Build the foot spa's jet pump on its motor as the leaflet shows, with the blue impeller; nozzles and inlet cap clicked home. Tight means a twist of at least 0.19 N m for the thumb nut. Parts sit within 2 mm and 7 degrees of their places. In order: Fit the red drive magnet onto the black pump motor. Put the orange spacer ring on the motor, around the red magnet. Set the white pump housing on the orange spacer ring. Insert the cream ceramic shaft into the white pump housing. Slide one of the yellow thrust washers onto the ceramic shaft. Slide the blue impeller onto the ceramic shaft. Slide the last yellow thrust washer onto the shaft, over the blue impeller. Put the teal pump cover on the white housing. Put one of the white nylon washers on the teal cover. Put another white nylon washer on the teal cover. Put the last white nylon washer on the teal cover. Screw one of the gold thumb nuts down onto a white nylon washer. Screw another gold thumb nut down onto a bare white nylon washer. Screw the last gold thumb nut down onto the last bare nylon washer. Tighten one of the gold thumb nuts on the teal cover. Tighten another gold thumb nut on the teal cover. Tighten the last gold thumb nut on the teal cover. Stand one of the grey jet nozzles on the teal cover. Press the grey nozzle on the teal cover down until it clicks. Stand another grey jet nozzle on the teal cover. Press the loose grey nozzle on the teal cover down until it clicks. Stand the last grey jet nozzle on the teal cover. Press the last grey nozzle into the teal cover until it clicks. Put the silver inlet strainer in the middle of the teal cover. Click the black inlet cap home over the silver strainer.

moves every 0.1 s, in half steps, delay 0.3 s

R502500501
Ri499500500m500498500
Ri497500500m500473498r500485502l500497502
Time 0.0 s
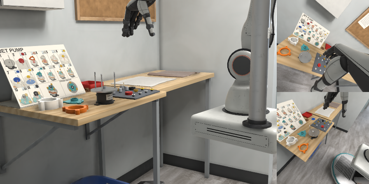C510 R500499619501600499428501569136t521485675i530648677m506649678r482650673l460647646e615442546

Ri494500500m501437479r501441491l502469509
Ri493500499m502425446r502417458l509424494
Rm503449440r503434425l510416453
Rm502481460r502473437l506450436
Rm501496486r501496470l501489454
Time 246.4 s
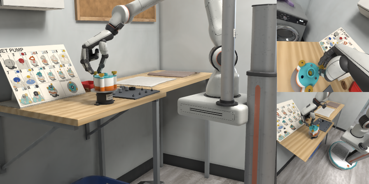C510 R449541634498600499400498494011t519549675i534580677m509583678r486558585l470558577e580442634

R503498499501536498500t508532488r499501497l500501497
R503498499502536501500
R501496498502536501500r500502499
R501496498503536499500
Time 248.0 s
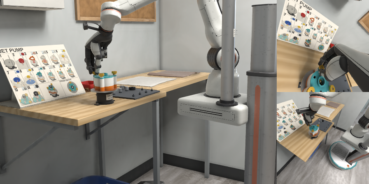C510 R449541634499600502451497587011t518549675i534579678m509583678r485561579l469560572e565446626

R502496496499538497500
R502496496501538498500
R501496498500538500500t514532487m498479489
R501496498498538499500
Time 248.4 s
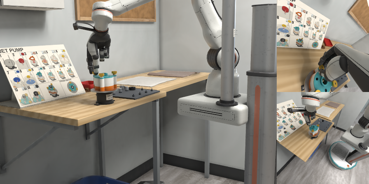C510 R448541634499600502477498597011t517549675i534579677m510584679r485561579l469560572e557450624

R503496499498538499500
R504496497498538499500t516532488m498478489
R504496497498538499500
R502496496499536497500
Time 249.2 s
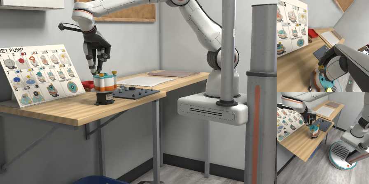C510 R448541634502600503530497595011t517550675i535579677m509585679r485561579l469560572e541460621

Rt510516495i497492497m499488495
Rt500500499i500499500m500499500l500500501
Rt500499500i500501500m500501500l500500501
Rt501499500i500502499m500501499l501500500
Rt501498500i500502499m500501499l501500500
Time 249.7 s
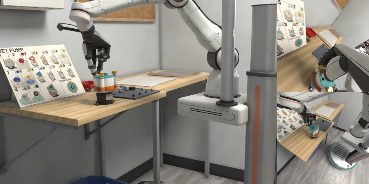C510 R448541634501600503531497595012t516549675i534579677m508585679r485561579l469560572e541460621

Rt501498500i500502500m500501499
Rt502495501i500507501m500503500r500498505l501497503
Rt503497501i500509501m500503499l500498504
Rt504498501i499508500m500501499r500498510l501498508
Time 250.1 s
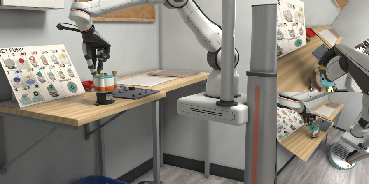C510 R448541633501600503532497595017t516547675i535582677m509589679r485561579l469560572e541461621

Ri498502500l501499505
Ri499499500r500501505
Rm500499500r500500503l501500502
Rl501500502
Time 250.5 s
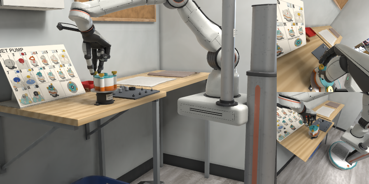C510 R448541633502600502532497595027t520543676i535592678m509591678r485558588l469557579e541461621

Rr500499502l500500502
R502486501r500499502l500500502
R502464501
R506452496500486500500
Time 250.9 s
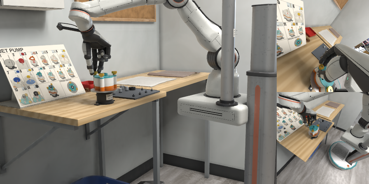C510 R448541633502600502532497595026t521543676i534590678m509590678r486558592l469556582e541461621

R510458487500462500500l501499501
R514470480500444500500
R516486479501438503500
R515494478501438503500
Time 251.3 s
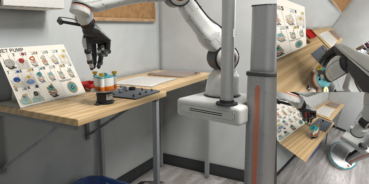C510 R449533632502600502519497598026t521543676i534590678m509590678r486557594l469556584e546457621

R515498478499436502500
R515498478499436502500
R516496479499438502500
R516496481499438502500
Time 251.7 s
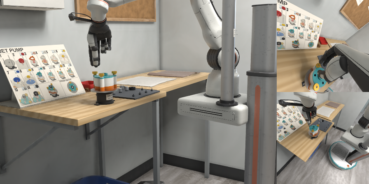C510 R451531627500600503471497596026t521543676i534590678m509590678r486557594l470555584e563447623

R516498481499436502500
R514498480497436501500
R514498480497436501500
R515498483496438503500
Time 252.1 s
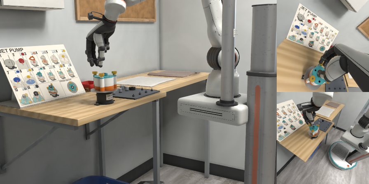C510 R454532623499600503430498571026t521543676i534590678m509590678r486557594l470555584e578442628

R516498481496438503500
R514496484497444501500
R510498487497452501500
R510498489497456501500
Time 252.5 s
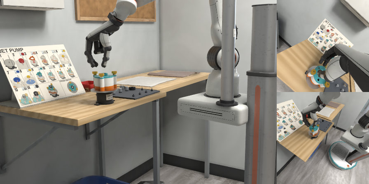C510 R457532618499600501404498529026t521543676i534590678m509590678r486557594l470555584e588440632

R510510489497458501500
R510532489497460501500
R506544492497470501500
R503538499
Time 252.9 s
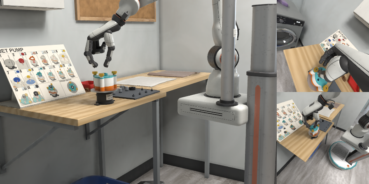C510 R459532614498600501400498494026t521543676i534590678m509590678r486557594l470555584e591440633

R502526501
R502512501498500499500
hold
hold
